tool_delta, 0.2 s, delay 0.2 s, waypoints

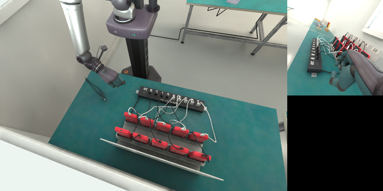R -155 626 401, 45 89 -10, 66 -40 -63, 7, tips 18 31 107, 18 63 108, 6 43 75, -10 40 66, -21 39 59. Base. Camera 754, -5 89 45, 100 6 0

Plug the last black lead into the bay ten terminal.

R467468484506497457499t500500499i500500500m500500500r500500500l500500500 B500500500
